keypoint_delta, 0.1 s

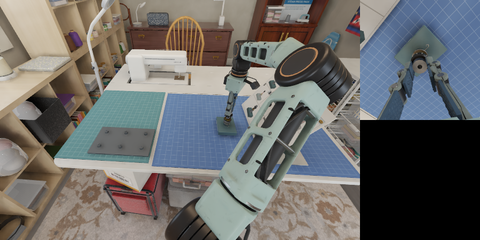R 240 491 633, 1 100 1, -56 1 -83, 26. Base. Camera 616, 0 66 75, 100 0 0

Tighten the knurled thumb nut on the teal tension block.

R499499499509500481494499518 B500500500
